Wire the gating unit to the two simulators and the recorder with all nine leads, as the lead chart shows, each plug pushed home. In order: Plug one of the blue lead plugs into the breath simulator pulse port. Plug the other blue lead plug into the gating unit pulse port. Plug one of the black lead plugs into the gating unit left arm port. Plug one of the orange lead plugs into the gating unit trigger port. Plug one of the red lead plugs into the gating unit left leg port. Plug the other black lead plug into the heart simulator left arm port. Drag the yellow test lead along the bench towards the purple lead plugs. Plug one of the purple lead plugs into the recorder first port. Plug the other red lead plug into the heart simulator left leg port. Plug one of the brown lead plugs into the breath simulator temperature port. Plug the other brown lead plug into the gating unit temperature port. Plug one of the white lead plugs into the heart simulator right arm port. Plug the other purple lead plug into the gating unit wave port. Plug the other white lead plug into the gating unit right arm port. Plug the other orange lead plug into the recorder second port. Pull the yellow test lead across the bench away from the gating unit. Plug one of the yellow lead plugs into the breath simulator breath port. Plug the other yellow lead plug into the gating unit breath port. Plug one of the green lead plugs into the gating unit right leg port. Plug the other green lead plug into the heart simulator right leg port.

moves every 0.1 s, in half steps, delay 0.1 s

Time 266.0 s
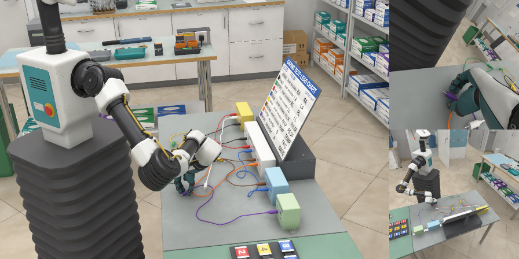C526 R479739605495600494425500566015t515532624i524562625m506561625r490540566l479539560e466667529

Rt500504500i500495500m500496500
Ri500495500
Rt500499500i500495500m500499501
Rt501507498i499497499m500498499l500500499
R501500502t502517494i498494497m500495497r500500497l500500498
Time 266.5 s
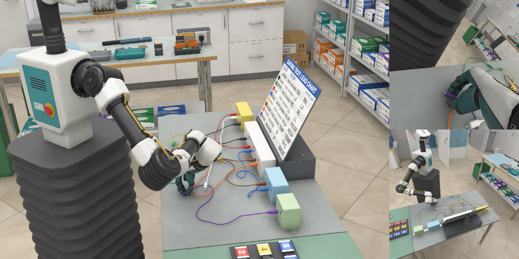C526 R479739605495600494425500566010t515533624i524557626m506558625r490540566l479539560e466667529

Rt503524491i498491496m500491496l501500497
Rt502521492r500500497
Ri498489496m499491496r500500497l501501497
Rr500500497
Rr500500497l500500498
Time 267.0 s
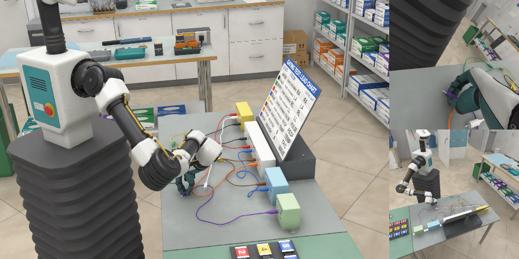C526 R479740605495600494425500566007t515536624i523558625m506558624r490540561l479540555e466667529

Rr500500497l500500498
hold
Rr500501498l500501498
R504492505
R511480509
R522464516r499501499l500501499
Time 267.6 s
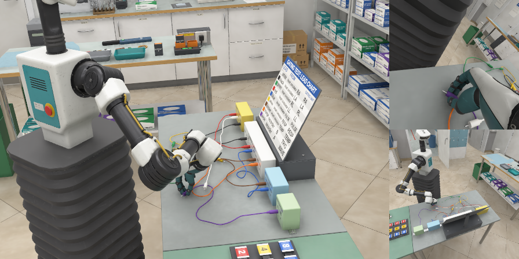C526 R480739606495600494425500566007t515536624i523558625m506558624r490541557l479540552e468666529

R532450522
R543448531500510500500
R548460543500530500500r500502499l500501499
R552466550500548500500
R554456556500558500500
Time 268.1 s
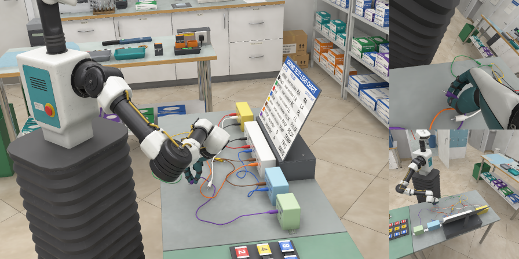C526 R489729613494600495434500575007t515536624i523558625m506558624r490542556l478542551e476661531

R537452545500550500500
R500466521500528500500
R479484503500510500500
hold
R493496501502500499500
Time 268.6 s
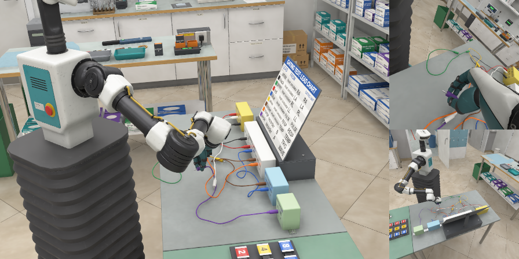C526 R493721619492600496457500590007t515536624i523558625m506558624r490543556l478542551e480652529

R498498501
hold
hold
hold
B500500496
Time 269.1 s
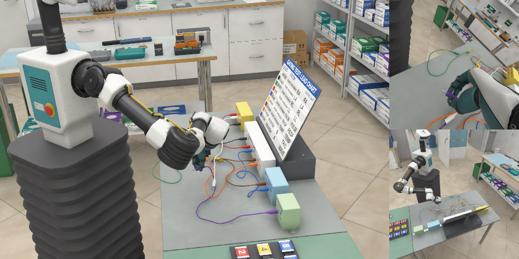C526 R493721619493600497457500590007t515536624i523558625m506558624r490543556l478542551e481651529

B500500485
B501501470
B501502457
B502502446
B502502437
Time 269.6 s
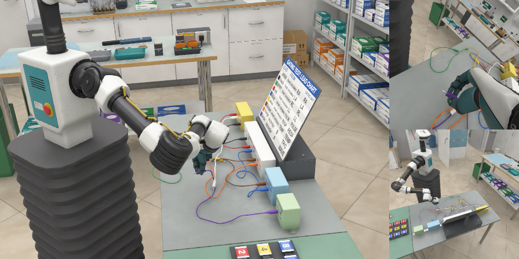C526 R494721608492600497467500594007t515536624i523558625m506558624r490543556l478542551e470651518

B502502431
B502503427
B502503429
B502502433
B502502441
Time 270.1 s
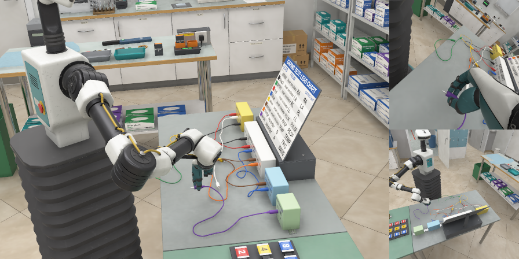C526 R490721582492600500493500600007t515536624i523558625m506558624r490543556l478542551e444651501

B502502450
B501501462
B501501477
hold
hold
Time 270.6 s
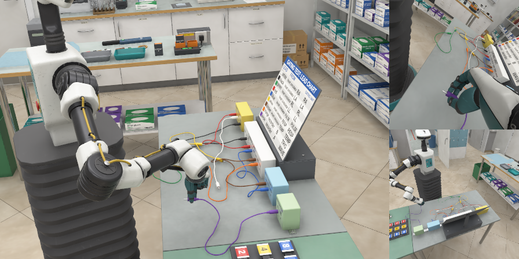C526 R486721568492600501507500600007t515536624i523558625m506558624r490543556l478542551e431650496

hold
hold
hold
R497506530
R492514555
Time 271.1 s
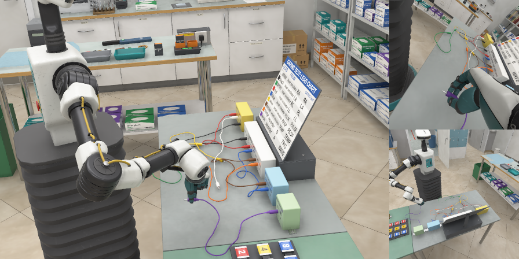C526 R486721568492600500507500600007t515536624i523558625m506558624r490543556l478542551e430655497

R491534548500502500500
R493552514
R497550476
R502532451
R504512456
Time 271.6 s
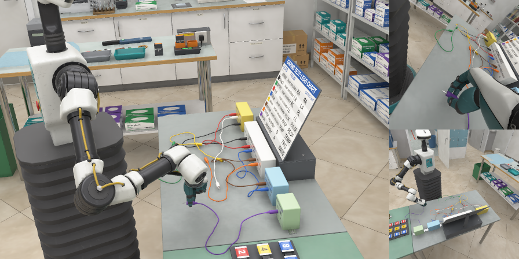C526 R485731572492600501508500600007t515536624i523558625m506558624r490543556l478542551e423669505

hold
hold
hold
hold
R506490500500508500500
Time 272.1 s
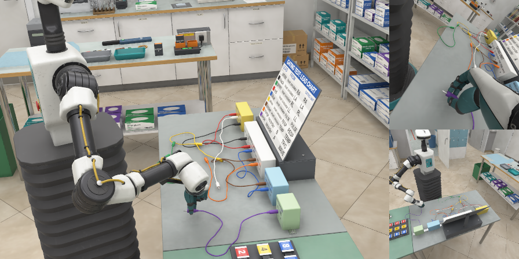C526 R485732568492600501508500600007t515536624i523558625m506558624r490543556l478542551e424666503

R513482499499520498500
R517476498497538497500
R520474499498550494500
R520474499498560494500
R521472503498564494500
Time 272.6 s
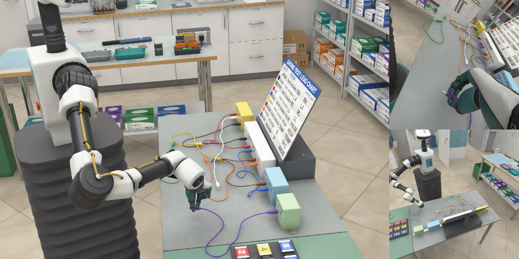C526 R489728567495600501535501594007t515536624i523558625m506558624r490543556l478542551e424656496

R524472503498566494500
R528472502498562494500
R530476498496550495500
R531480499497534497500
R521490500499518498500
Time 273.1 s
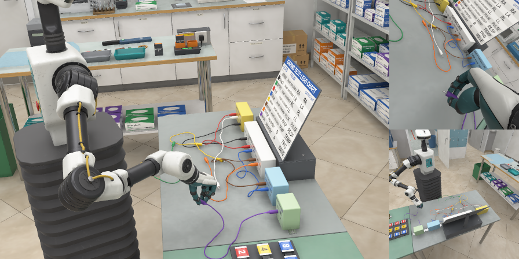C526 R496722566499600501575500566007t515536624i523558625m506558624r490543556l478542551e418662499

hold
hold
R500498503499500498500
hold
hold
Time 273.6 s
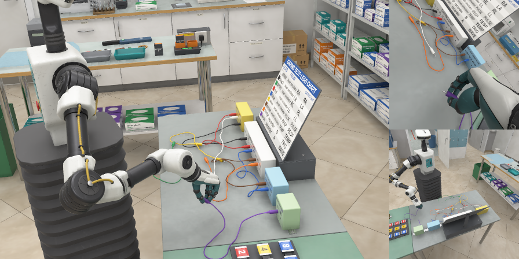C526 R497721566500600500579500562007t515536624i523558625m506558624r490543556l478542551e417664500

Rt502519493m499490496
B502504504
B507514518
B512528536
R503496516 B517539551
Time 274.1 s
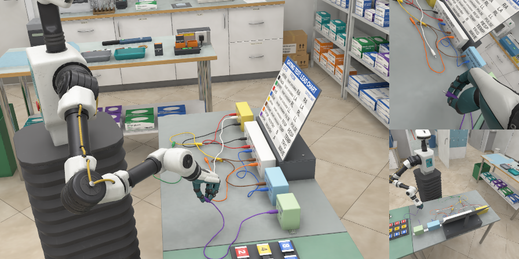C526 R499721573500600501576499565007t515536624i523558625m505558625r490543556l478542551e423665509

B520546558
B520546557
B517539549
B512527535
B505512517
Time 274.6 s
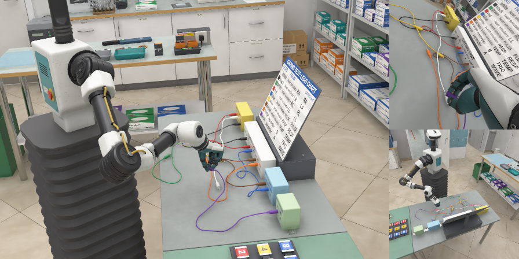C526 R502721624500600499562500578007t515536624i523558625m505558625r490543556l478542551e440664540

hold
hold
hold
hold
hold
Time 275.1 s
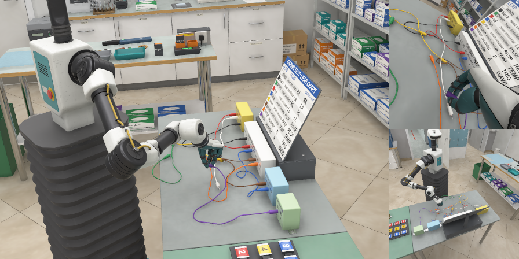C526 R502722624500600501561500579007t515536624i523558625m505558625r490543556l478542551e440664541

hold
hold
hold
R518498503500512500500
R535498507500528500500
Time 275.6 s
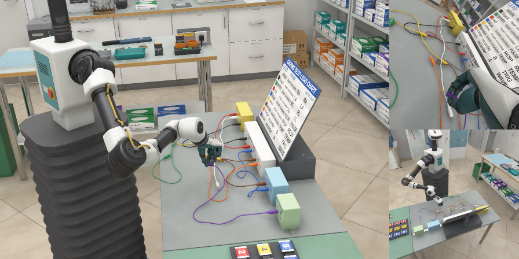C526 R502721625500600500561500579007t515536624i523558625m505558625r490543556l478542551e440666543

R540498510501544502500t501519493m500491495
R540500510501556502500
R536500508501564502500
R532500506500566500500
R531500505500564500500
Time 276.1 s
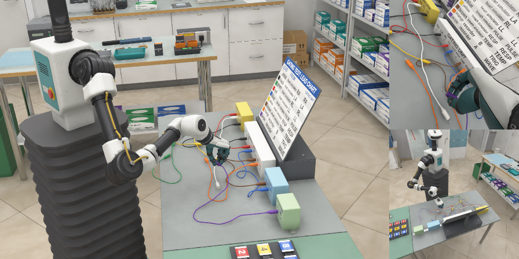C526 R512721627499600502589500546007t515536624i523557625m506558624r490543556l478542551e432686562

R530502503500564500500
R528502505500566500500
R527502506502566499500
R525502505502566499500
R525502505500564500500
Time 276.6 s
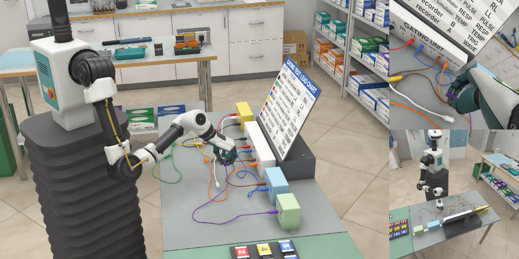C526 R519722628500600504600500492007t515535624i523557625m506558624r490543556l478542551e430696586

R525502505500564500500
R525502505500564497500
R524504503500566497500
R524504503500564500500
R525504505500564500500
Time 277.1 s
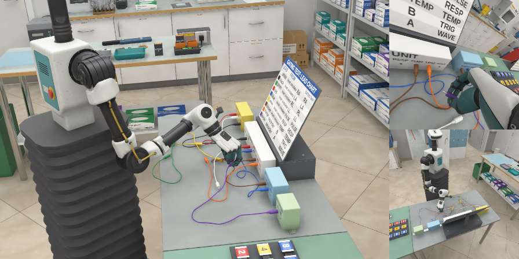C526 R525724628503600505580500440007t515535624i523557625m506558624r490543556l478542551e437697605

R525504505500564497500
R525508505500564497500
R525510505500564497500
R530512503500564497500
R531516505500560497500
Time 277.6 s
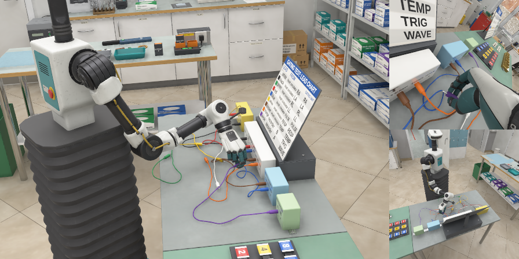C526 R533727629507600502536500407007t515535624i523557625m506558624r490543556l478542551e450691619

R534524505500544500500
R531530505500524500500
R520520501500510500500
hold
Rt503522492m500491496
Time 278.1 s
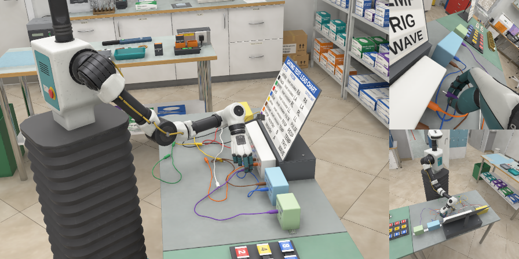C526 R540733630507600500509500400007t515535624i523557625m506558624r490543556l478542551e459684625

hold
hold
hold
hold
R496496501
hold
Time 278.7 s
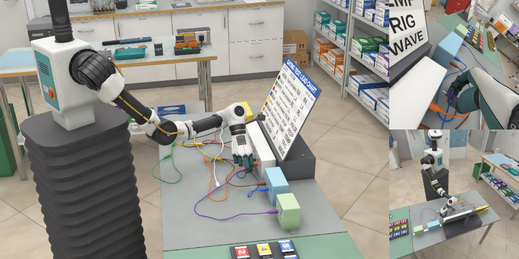C526 R540733630508600500509500400007t515536624i523558625m506558625r490543556l478542551e459684625

hold
hold
hold
R501496502
R507496502500502500500
R510496502501504502500
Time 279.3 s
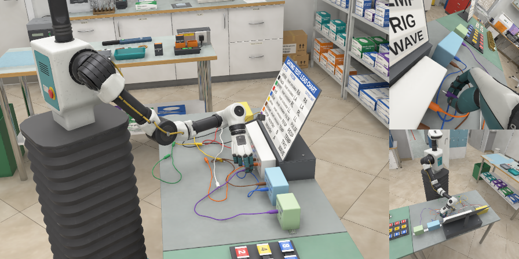C526 R540733630507600500509500400007t515536624i523558625m506558625r490543556l478542551e459683625

R510498502
R510498502
R510496502
R510494502
R510496502
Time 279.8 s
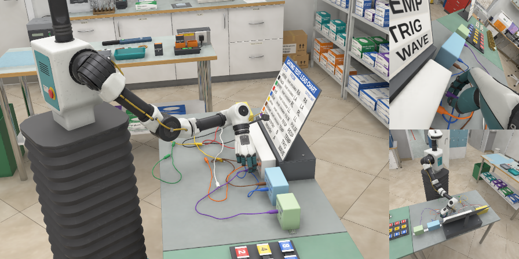C526 R544733631507600501508500400007t515536624i523558625m506558625r490543556l478542551e463680627

R508498501
R510496502
R508494503
R508494503
R508494503
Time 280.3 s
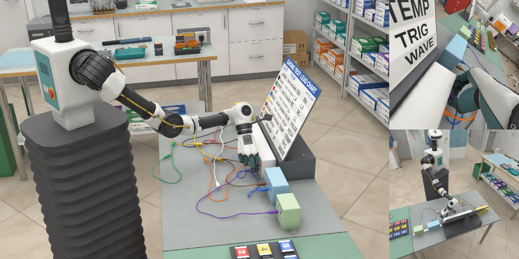C526 R546733631506600501508500400007t515536624i523558625m506558625r490543556l478542551e465678629

R510494505
R510494505
hold
hold
Rt503520492
R501496502t501510497i499495498m500495498
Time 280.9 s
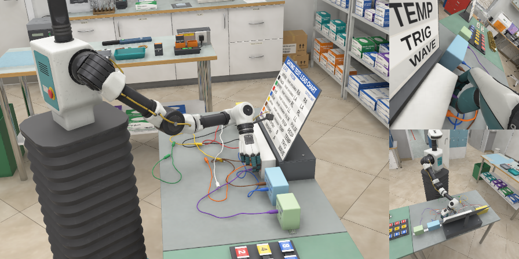C526 R547733631506600501507500400007t515536624i523558625m506558625r490543556l478542551e466676629

R498496501500500500500t500499500i500501500m500501500
R490498501499498496500t500498500i500502500m500502500
R482500500501498492500t500497500i500503500m500503500
R476502497501498492500
R479498497501498492500
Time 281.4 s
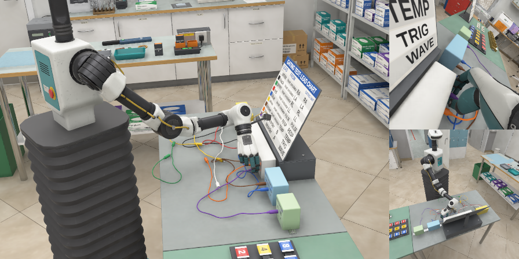C526 R545734631510600501508500400014t514533624i523561626m507562625r490543556l478542551e462681627

R487498498i500501500r500499502l500499501
Rr500498504l500498504
Rt501499500i501500500r500497505l501497504
R497496500r500499506l501499505
hold
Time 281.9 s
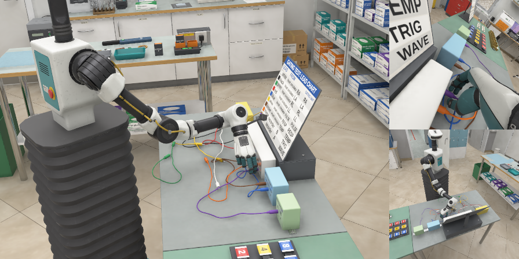C526 R544734631512599501509500400015t515532624i524562626m507562625r490540562l478539555e460682626

Rr500501503l500500503
Rt500504500i500494500m500496500r500500503l500499503
hold
Rt500504500i500494499m500496500
Rt500499500i499499499m500496500
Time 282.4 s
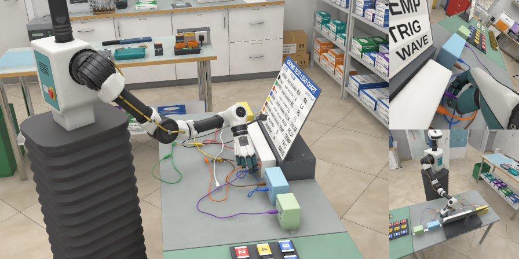C526 R543734631512599501509500400010t515534625i524559626m507558625r490541566l478539560e460682626

Rm500496500
Rm500495501
Rt500502500m499500500
Rt501514496i499494498m499496497r500500499l501501499
Rt502525491i498489496m499491494r500500497l501501497
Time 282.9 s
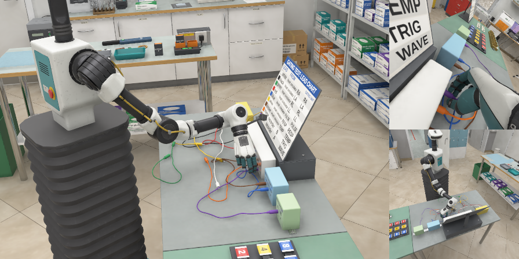C526 R543734631512599501509500400008t515534624i523558625m506555625r490541566l479539559e460682626

Rt504531486i498485494m499486492
Rr500500497l501500497
Ri497485494r500500497
R500496500r500500497l500500498
R504496502i497484494r500500497l500500498
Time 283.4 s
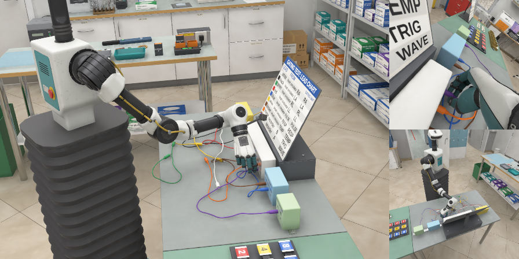C526 R544734631512599501509500400005t515536624i523558625m505555625r490540561l479539555e460682626

R508496503
R514496507t504529487r500501497l500501498
R518494508
R522494510
R523494512m501485492r499501498l500501499
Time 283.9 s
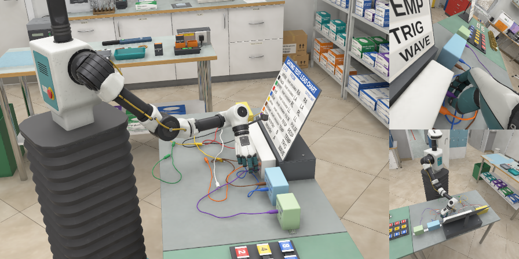C526 R545734631511599500508499400005t513536624i525558626m504555625r490541558l479540552e463680628

R523494512
R518494511
hold
hold
R508494506502498499500r500501500
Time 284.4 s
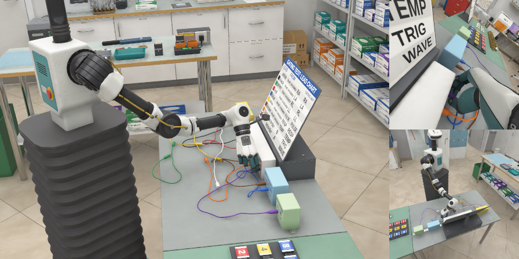C526 R545734631510599500508499400005t514536624i525558626m509555625r490542556l478541551e464678629

R497496500500500500500t504522492i497489496m497490495r500500501l500500501
R496496501t502506498i499499499m498500498r500499506l501497503
R493494501t501494500i499506500m498509500l500499504
R478474493t501493501i500507500m499510500r500499507l500499503
R462452480500498500500t501492501i499506500m499508501r500499505l500500502
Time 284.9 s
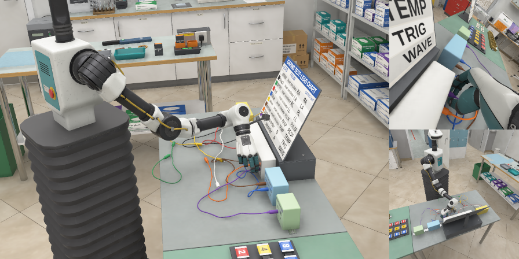C526 R544732631510599500508499400016t515532624i524563625m507563625r490541563l478540555e461681627

R447442467500488500500t500496500i500503500m500503500l501500502
R440446459500476500500t500499500i499500500m500499500
R449472462500458500500t500501500i500499500m500499500l500500502
R465496469500444500500l500500502
R479512479498436501500
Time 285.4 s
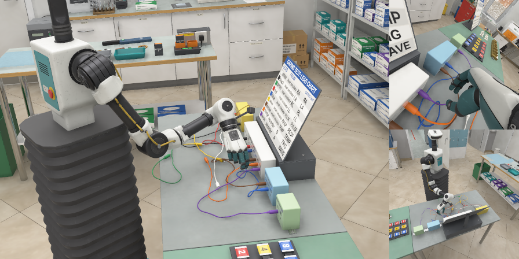C526 R532724622510599503534500406021t515529624i524565626m506565625r490540566l478539558e448693611

R487514485498434501500
R492510488500432500500
R496504490500432500500
R501498492500434500500
R499494493500434500500
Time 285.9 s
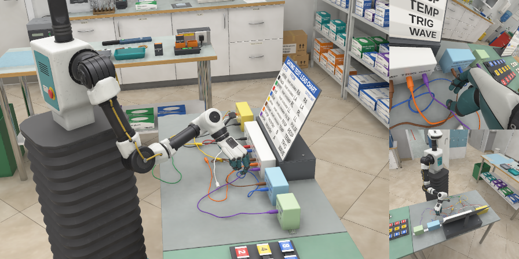C526 R531726619506600507580500440021t515529624i524565626m506565625r490540566l478540559e439695591

R499494493502434499500
R496494490502434499500
R494494490500434500500
R492494488500434500500
R489494488500432500500
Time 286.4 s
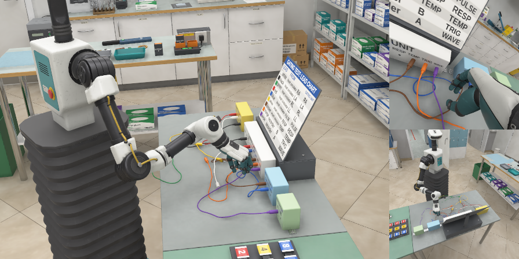C526 R530726616501600509600499493021t515529624i524565626m506565625r490540566l478540559e439686566

R489494488501432502500
R491494487501434502500
R492494488500434500500
R494494490500434500500
R496494490500434500500
